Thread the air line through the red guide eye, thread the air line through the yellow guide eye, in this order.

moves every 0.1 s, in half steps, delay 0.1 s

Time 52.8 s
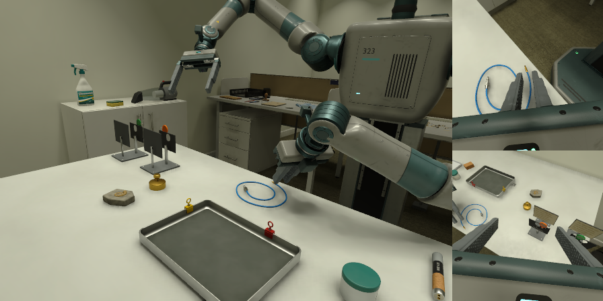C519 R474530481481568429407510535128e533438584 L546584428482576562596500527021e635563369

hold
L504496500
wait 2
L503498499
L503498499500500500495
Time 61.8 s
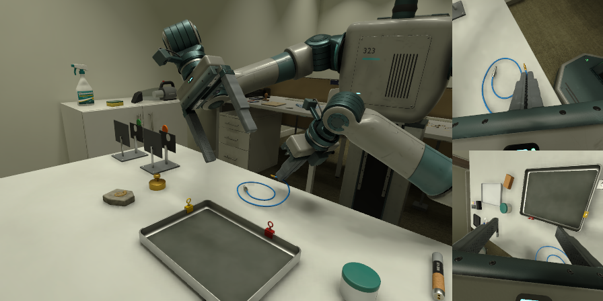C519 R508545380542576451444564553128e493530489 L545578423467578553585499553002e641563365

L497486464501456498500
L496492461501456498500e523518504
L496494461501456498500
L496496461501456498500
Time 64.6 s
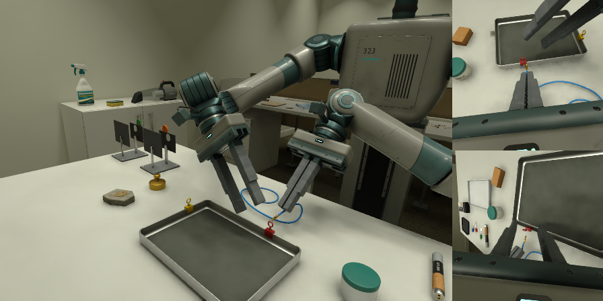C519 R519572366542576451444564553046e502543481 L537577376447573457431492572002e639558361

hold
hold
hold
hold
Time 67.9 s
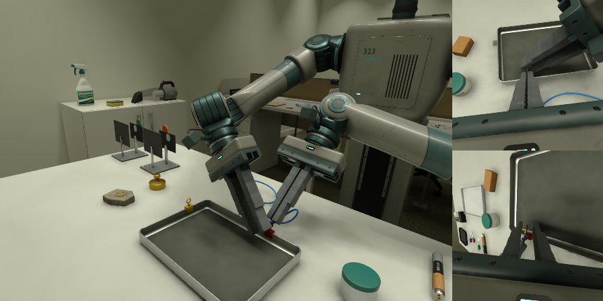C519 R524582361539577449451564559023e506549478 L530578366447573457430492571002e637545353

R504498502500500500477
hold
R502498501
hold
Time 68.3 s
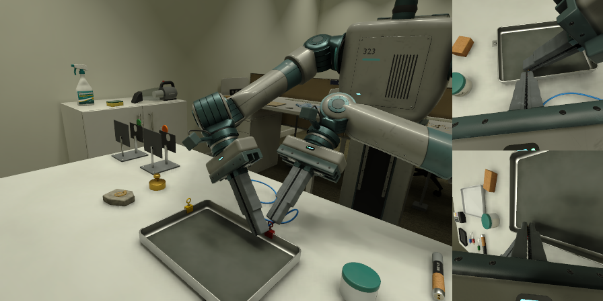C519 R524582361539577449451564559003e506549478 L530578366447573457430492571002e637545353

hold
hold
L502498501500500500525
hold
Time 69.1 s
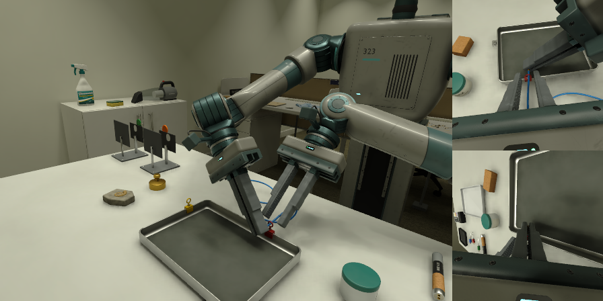C519 R524582361539577449451564559003e506549478 L530578366447573457430492571027e637545353

R478496470496488503500 L471504473509494491495
R474496465496486503500 L468508471
R480496473498490504500 L478506477504496497500
R492496486498494504500 L491502488
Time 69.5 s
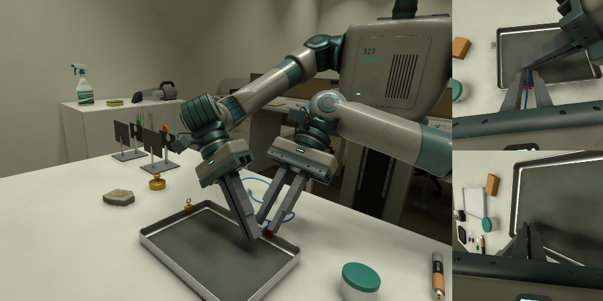C519 R520582355542576451446565554003e507545471 L525580361452578459428492568022e633543355

L497498496500500500500
hold
R502498501 L502498501500500500478
L502498501500500500500
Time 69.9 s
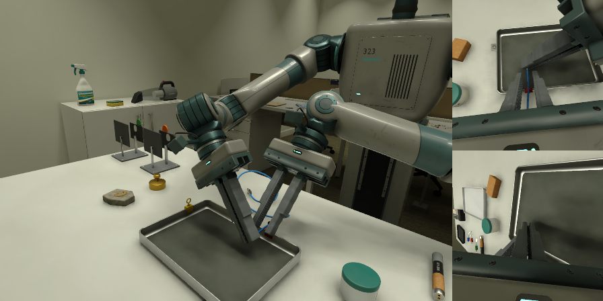C519 R519582354542576451445564553003e507544470 L524580361452578459428492568005e633543355

hold
hold
hold
hold
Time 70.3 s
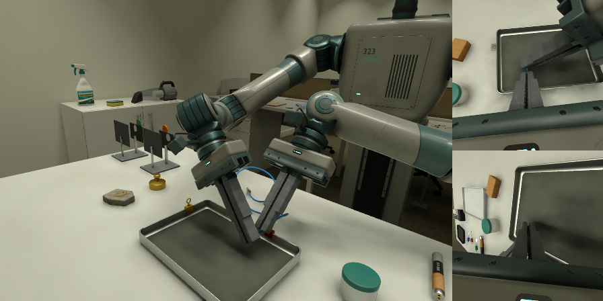C519 R519582354542576451445564553003e507544470 L524580361452578459428492568003e632543355

hold
hold
hold
hold
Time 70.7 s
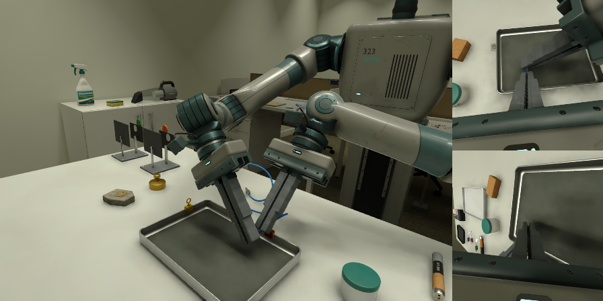C519 R519582354542576451445564553003e507544470 L524580361452578459428492568003e632543355

hold
hold
R502498501500500500521
hold
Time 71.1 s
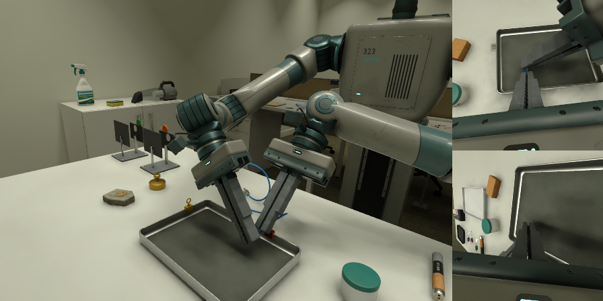C519 R519582354542576451445564553003e507544470 L524580361452578459428492568003e632543355

hold
hold
R500492504500502500500
R490476515500506500500
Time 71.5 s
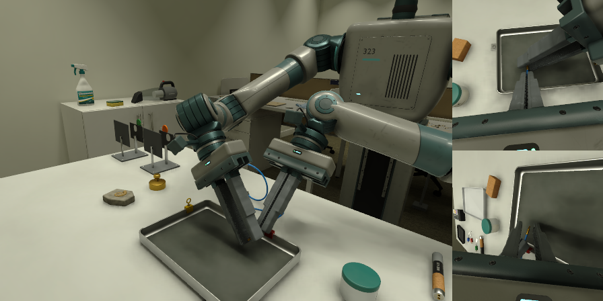C519 R519581354542576451445565553024e507544470 L524580361452578459428492568003e632543355

R477456530501512498500
R461440547501518498500
R452434558500524496503 L500496500500502500500
R450446562501532494500 L494496499497510501500
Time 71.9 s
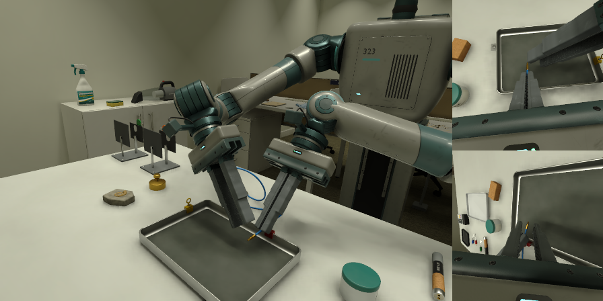C519 R514574360538576448450565557024e504543475 L524580361452578459428492568003e632543355

R452464558500538491504 L485494494495520502500
R454478555500540491500 L476494489490530501500
R454486555502542492503 L469492485490538501500
R453488556502542492500 L466492486488542500500
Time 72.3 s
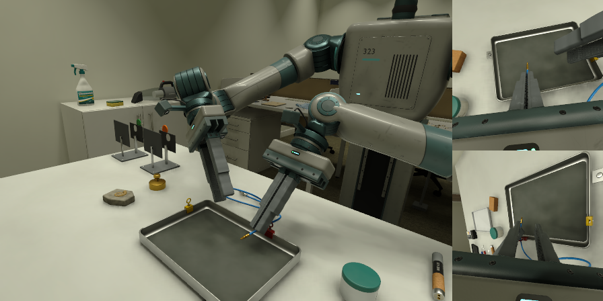C519 R505568370529575440468566567034e499543489 L521579360447576462437495578003e634541353

R453488556502542492503 L466492491488544500500
R453488556500542491500 L467494498488546500500
R453488556500542491503 L469492503488546500500
R453490556500542491500 L471496511490544501500
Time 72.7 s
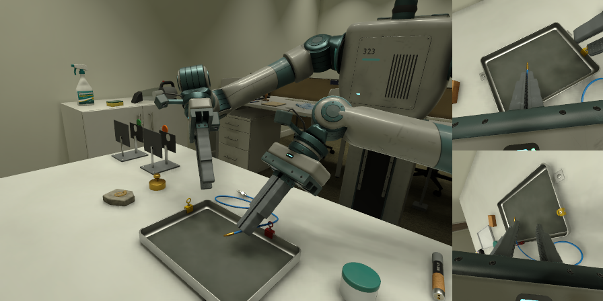C519 R496566381516574435490567574040e496543503 L514578358438574473461501592003e636537350

R453488556502542492504 L472496519489544503500e501476489
R455488557502542492500e500502550 L473496524489544503500
R458490557502542492500 L473496529488544500500
R464498549502542492500 L475498530488544500500
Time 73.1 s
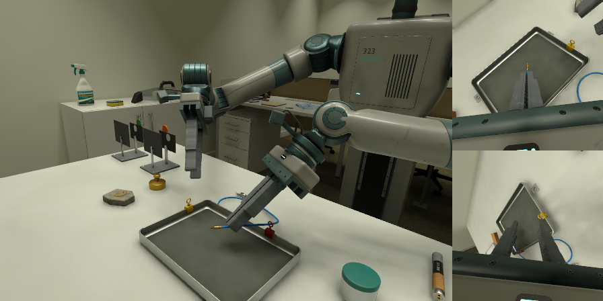C519 R486564392501574433516566573044e496544516 L508578362432572487490509599003e636532347

R472506539502542492500 L474496531488544500500
R485516524502542492500 L476498532488544500500
R495524513502542492503 L476498532488544500500
R503528504501542494500 L476498532488544500500
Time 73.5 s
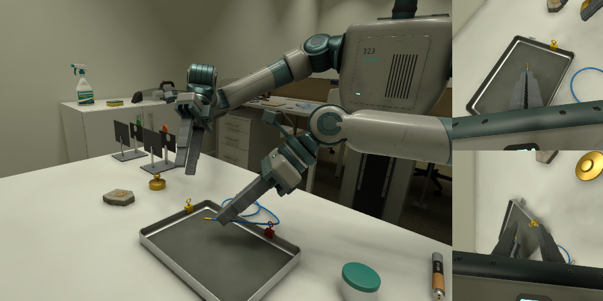C519 R482567397487575435538564567047e497546520 L503578368430571500517516597003e633528347

R506530501501538494500 L475498530490544501500
R507522499500530496500 L477496530490546501500
R506516501502520496500 L477498530488544500500
R504508500501512498500 L479498530488542500500
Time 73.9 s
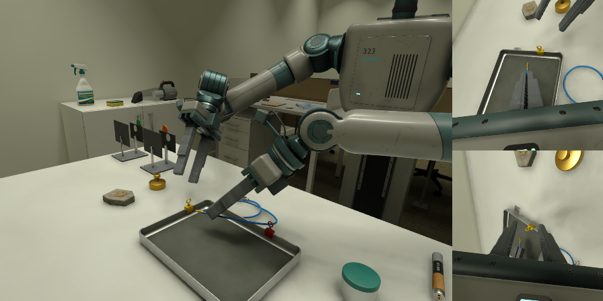C519 R483572397478576439552562558047e500550518 L499579372431572513540522589003e630525348

L480498528490538501500
L486496522492530502500
L491496516495520502500
L497498510
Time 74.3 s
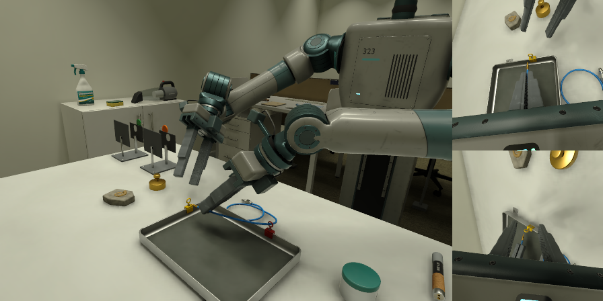C519 R483573398476576440555562557047e500552517 L495578377435572524558527577003e624523351

L501498503497504501500
hold
hold
hold
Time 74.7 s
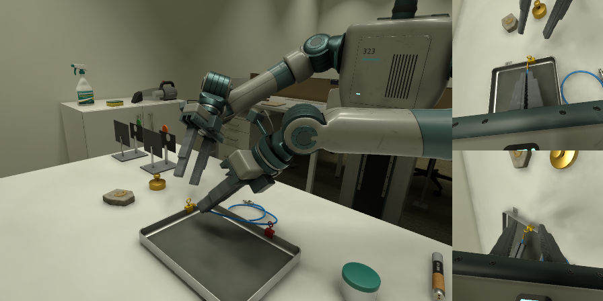C519 R483572397476576440555562557047e500552517 L494579377436572524560528575003e623523352

hold
hold
hold
hold
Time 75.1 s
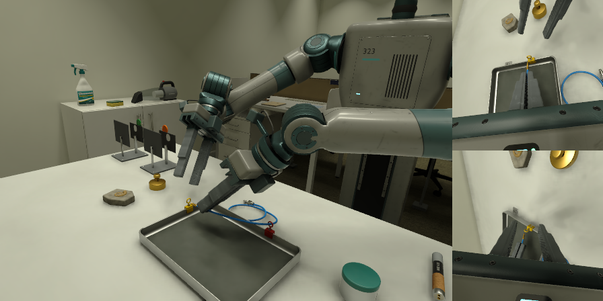C519 R483572397476576440555562557047e500552517 L494579377436572524560528575003e623523352

hold
hold
hold
hold
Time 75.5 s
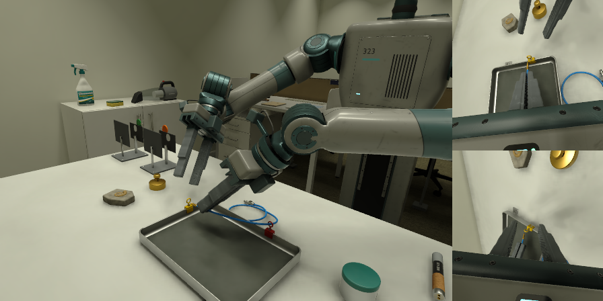C519 R483572397476576440555562557047e500552517 L494579377436572524560528575003e623523352

hold
hold
hold
hold
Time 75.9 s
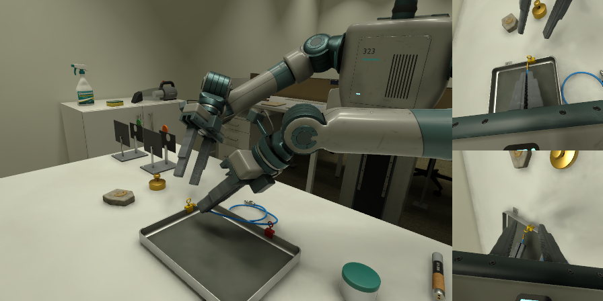C519 R483572397476576440555562557047e500552517 L494579377436572524560528575003e623523352

hold
hold
hold
hold
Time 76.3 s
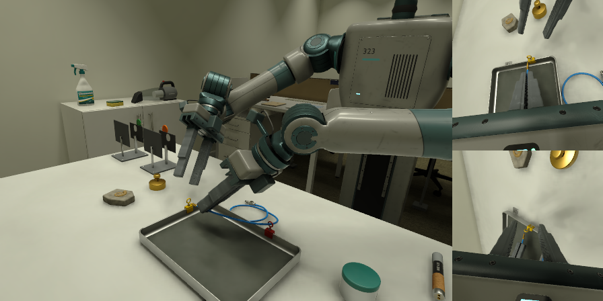C519 R483572397476576440555562557047e500552517 L494579377436572524560528575003e623523352

hold
hold
hold
hold
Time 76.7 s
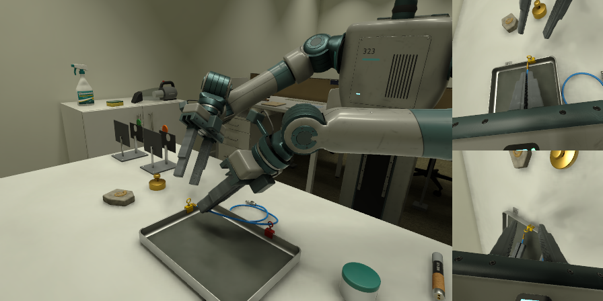C519 R483572397476576440555562557047e500552517 L494579377436572524560528575003e623523352

hold
hold
hold
hold
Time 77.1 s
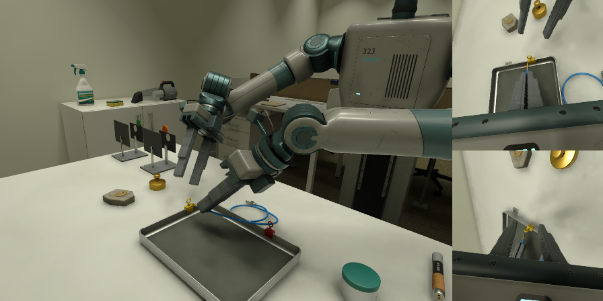C519 R483572397476576440555562557047e500552517 L494579377436572524560528575003e623523352

hold
hold
hold
hold
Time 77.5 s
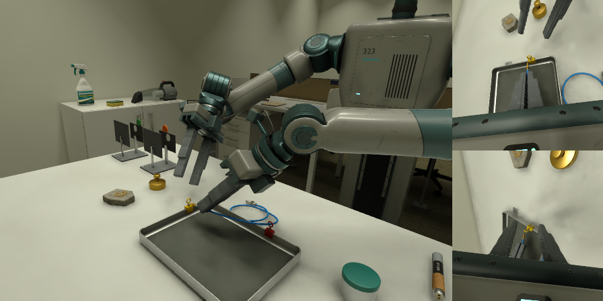C519 R483572397476576440555562557047e500552517 L494579377436572524560528575003e623523352

hold
hold
hold
hold
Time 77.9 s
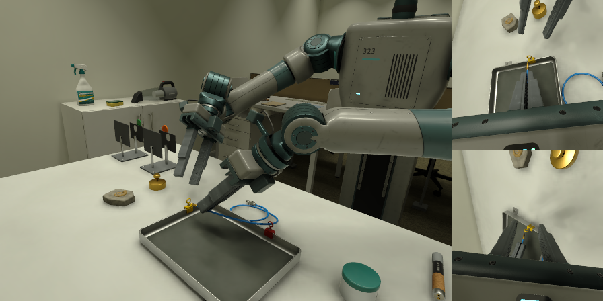C519 R483572397476576440555562557047e500552517 L494579377436572524560528575003e623523352

hold
hold
L501498507
L500498513
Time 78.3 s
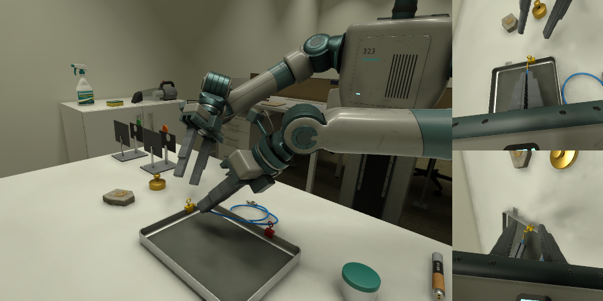C519 R483572397476576440555562557047e500552517 L494579377436572524560528575003e623523352

L500498513
hold
L503498504
hold
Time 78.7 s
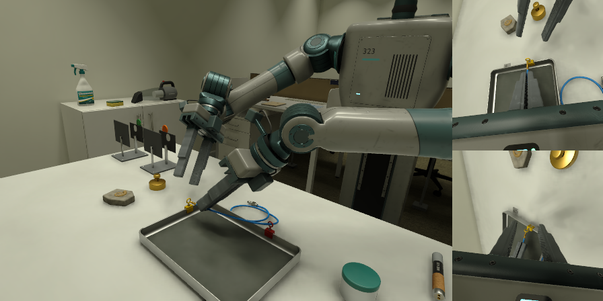C519 R483572397476576440555562557047e500552517 L494579379436572524560528575003e622523353

hold
hold
hold
hold
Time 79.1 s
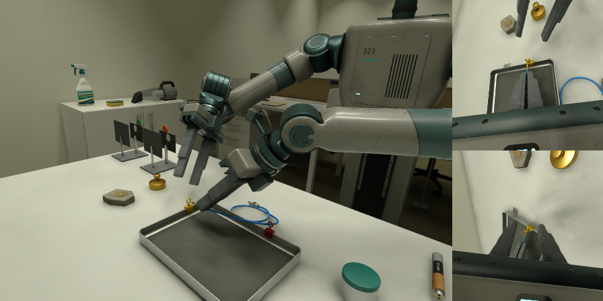C519 R483572397476576440555562557047e500552517 L494579379436572524560528575003e622524353

hold
hold
hold
hold
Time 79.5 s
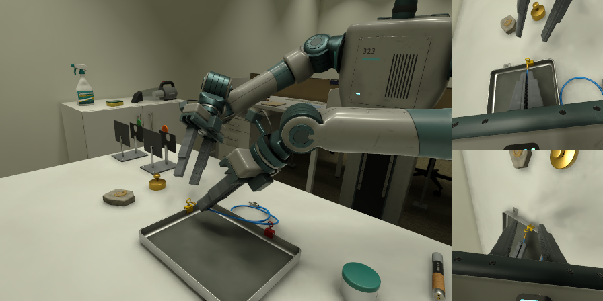C519 R483572397476576440555562557047e500552517 L494579379436572524560528575003e622524353

hold
hold
hold
hold
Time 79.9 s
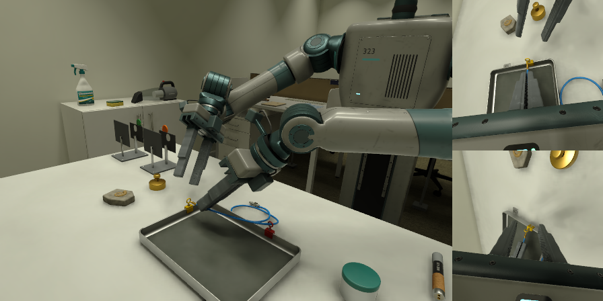C519 R483572397476576440555562557047e500552517 L494579379436572524560528575003e622524353

hold
L498498504
L493498508
L488498514
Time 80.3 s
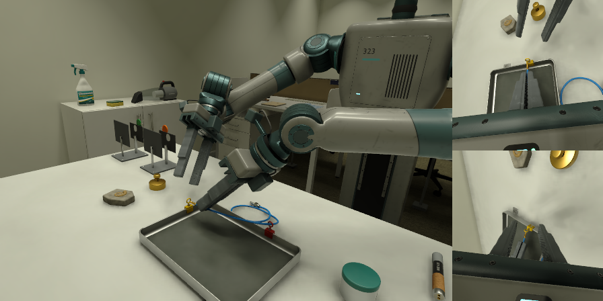C519 R483572397476576440555562557047e500552517 L493579380436572525560528575003e621524353

L487498516
L486500517500500500500
L485500519
L481502522
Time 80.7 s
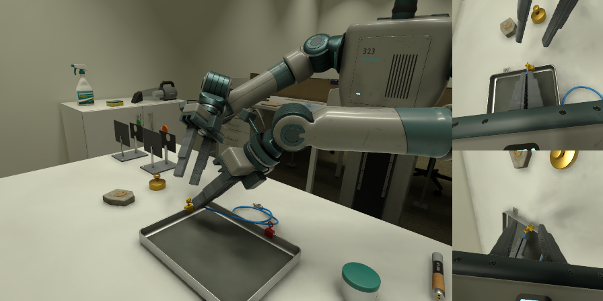C519 R483572397476576440555562557047e500552517 L491579382436573525560528575003e619524355

L482500520
L488500514
L496498507
hold
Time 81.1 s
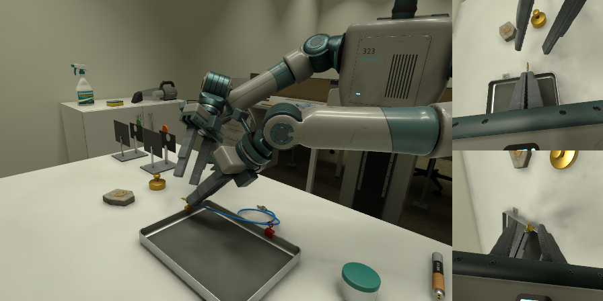C519 R483573398476576440555562557047e500552517 L487580385436573525560528575003e615524358

hold
hold
R501512489498498499485
R500528479496498495476
R497538471496498495500
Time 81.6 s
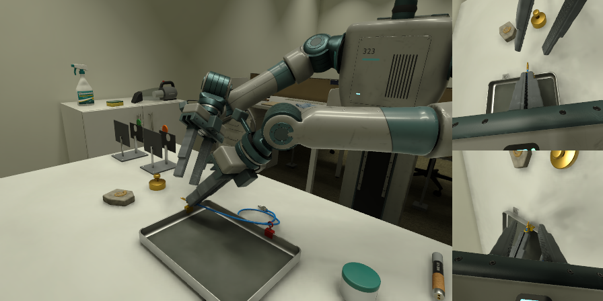C519 R483574396477576439555562557023e501553516 L488580385436573525560528575003e616524358

R497536471496498495500
R496530475
R497524480
R499514486
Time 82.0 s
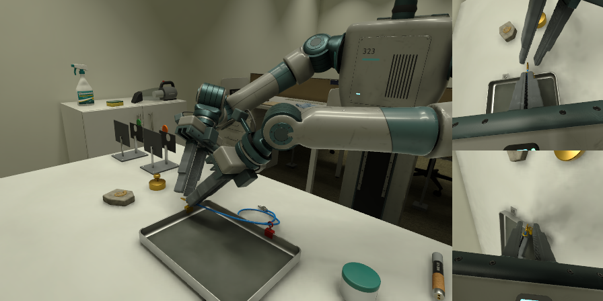C519 R482580392480576438556561556023e503556514 L488580385436573525560528575003e615524358

R501506494
hold
R502498501500500500477
hold
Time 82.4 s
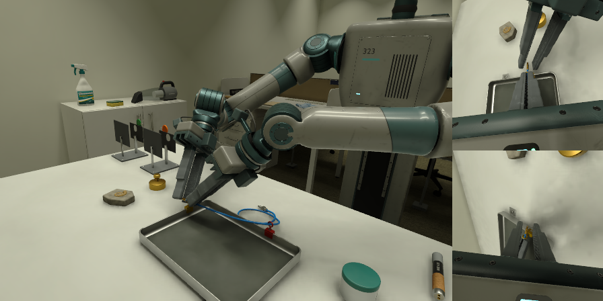C519 R481582390480575438556561556022e503556513 L488580385436573525560528575003e615524358

hold
hold
hold
hold
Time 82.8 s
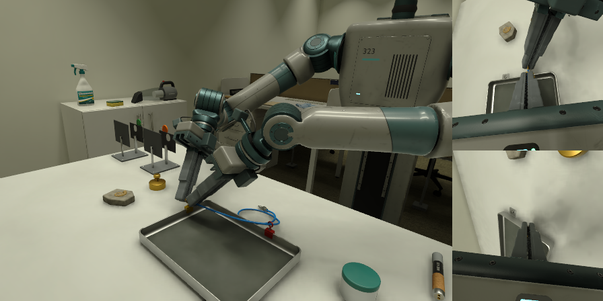C519 R481582390480575437556561556003e503556513 L488580385436573525560528575003e615524358

hold
L502496501500500500527
hold
hold
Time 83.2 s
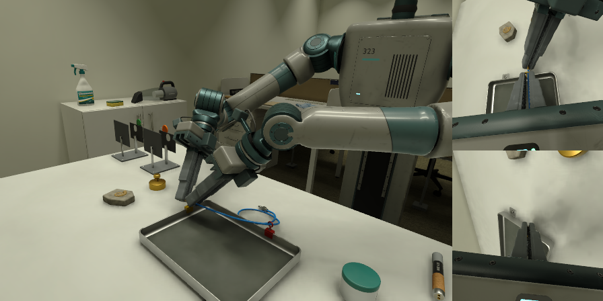C519 R481582390480575438556561556003e503556513 L487580385436573525560528575030e615524358

L504498500
R497496514500502500500 L510486494
R487494536501506498500 L519464485
R478492561500512496500 L533436473500500500503
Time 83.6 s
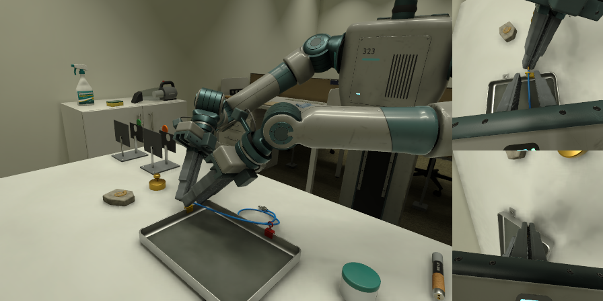C519 R481582391480576438556561556003e503556515 L488579385436573525560528575030e617523357

R478492577500514496500e494484565 L546414461
R496498582499518493500e499488572 L557402449500500500515
R521504578497520489500 L564404441
R549510568497520485500 L568410439502500501511
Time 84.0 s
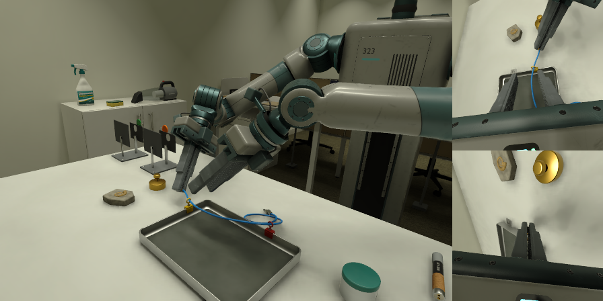C519 R478581405476576439563559550003e503554528 L496564377436573524560528575045e625514348

R567514557495520484500 L567418441
R569512545496518486500 L558430447500502500504
R560512535497514489500 L545444459
R544508524498508492500 L530462473
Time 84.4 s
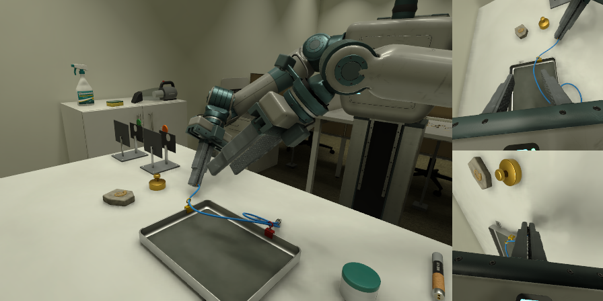C519 R489584414476576440574554540003e508558537 L507550367435572524560529575060e636508341

R525504513498504495500
hold
hold
hold
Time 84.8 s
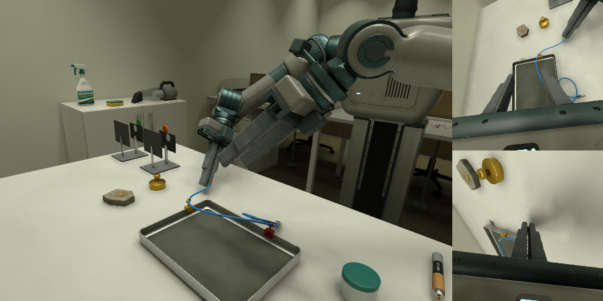C519 R493585417477576440577552537003e509559538 L509547365436573525561528574060e637507340

hold
hold
hold
R503498499500500500512
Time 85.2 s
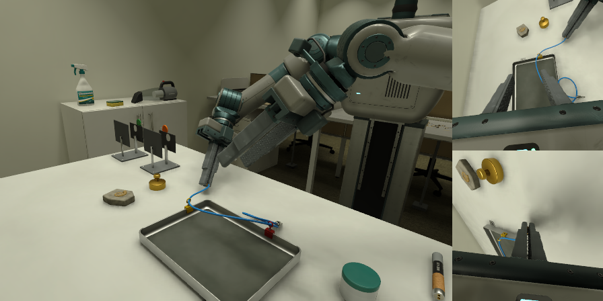C519 R493585417477577440577552537003e509559538 L509547365436573525561528574060e637507340

hold
hold
hold
R502494501499500502510
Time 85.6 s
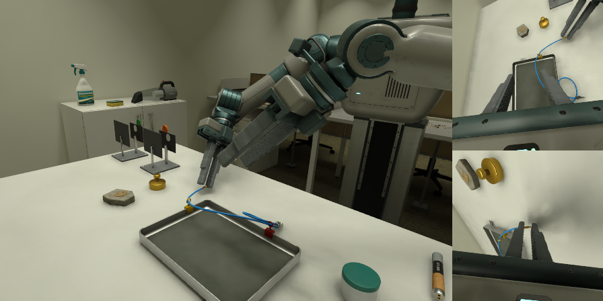C519 R493585417477577440577552537015e509559538 L509547365436573525561528574060e637507340

R501478507
R501454514500500500516e482476504
R501428523e472460505
R502408530502500501512e467452507
